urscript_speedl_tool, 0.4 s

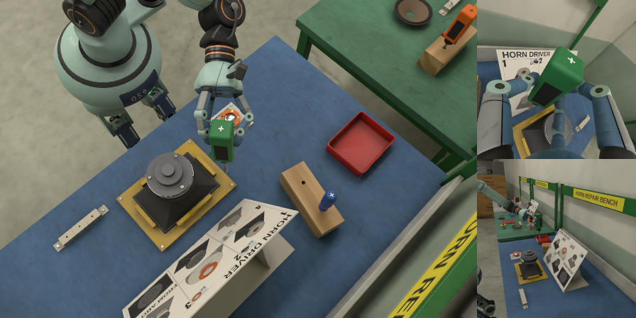R -34 702 341, -3 34 -94, -100 2 4, 34, tips 0 -38 146, 12 14 143, -13 14 143. Base. Camera 1909, 1 92 39, 100 -1 0

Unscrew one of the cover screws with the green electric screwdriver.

speedl(in_tool([0.013, 0.185, 0.042, -0.62, 0.01, 0.25]), a=5)
rq_move(220)
set_thumb([0.000, 0.000, 0.000])
set_index([0.000, 0.000, 0.000])
set_middle([0.000, 0.000, 0.000])
set_base([0.000, 0.000, 0.000])
